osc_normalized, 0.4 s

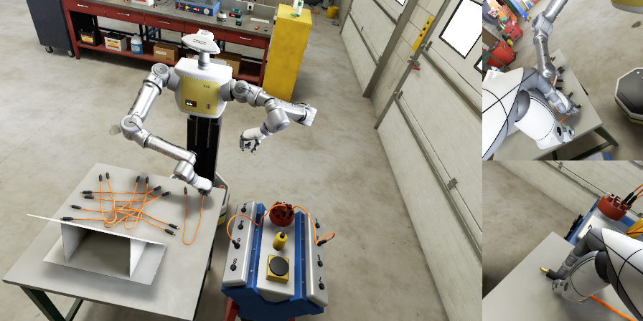R 544 141 23, -17 -3 -99, -12 99 -1, 0, tips 17 39 133, 17 62 135, 7 49 68, -11 46 60. L 500 331 343, -4 3 -100, -1 100 3, 15, tips 15 -29 134, 16 -73 135, 7 -46 80, -11 -44 71. Base. Camera 1555 304 1200, -75 0 -66, -12 98 14

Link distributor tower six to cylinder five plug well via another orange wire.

[-0.003, 0.004, 0.150, 0.000, 0.000, 0.000, 1.00, 0.000, 0.000, 0.000, 0.000, 0.000, 0.000, 0.000, 0.000, 0.000, 0.000, 0.000, 0.000, 0.000, 0.000, 0.000, 0.000, 0.000, 0.000, 0.71, 0.000, 0.000, 0.000, 0.000, 0.000, 0.000, 0.000, 0.000, 0.000, 0.000, 0.000, 0.000, 0.000, 0.000, 0.000]
